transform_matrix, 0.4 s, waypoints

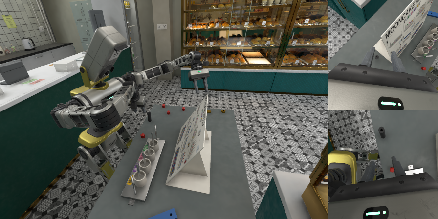R 193 124 1006, -12 36 -92, 96 29 -1, 46. L 511 321 1115, 42 -43 -80, -71 -70 0, 46. Base. Camera 783 -521 1529, -46 72 -52, 86 51 -6
right matrix: -0.266 0.957 -0.120 0.193 0.885 0.291 0.363 0.124 0.382 -0.009 -0.924 1.006; gripper: 0.046
left matrix: 0.564 -0.710 0.422 0.511 -0.565 -0.704 -0.430 0.321 0.603 0.004 -0.798 1.115; gripper: 0.046
base: 0.000 0.000 0.000

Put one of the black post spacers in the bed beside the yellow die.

right matrix: -0.435 0.870 -0.233 0.170 0.765 0.493 0.414 0.235 0.475 0.002 -0.880 0.955
left matrix: 0.563 -0.710 0.423 0.515 -0.566 -0.704 -0.428 0.331 0.602 0.002 -0.799 0.973
